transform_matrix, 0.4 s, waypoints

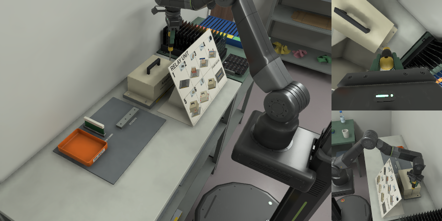R 668 -261 219, -1 0 -100, 64 -77 -1, 31. Base. Camera 74 901 934, 34 -66 -68, -87 -50 5
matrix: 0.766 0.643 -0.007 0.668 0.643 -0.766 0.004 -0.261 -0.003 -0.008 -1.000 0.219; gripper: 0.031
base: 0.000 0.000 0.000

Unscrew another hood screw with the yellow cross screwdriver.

matrix: 0.992 -0.127 -0.008 0.690 -0.127 -0.992 0.002 -0.262 -0.008 -0.001 -1.000 0.220; gripper: 0.022
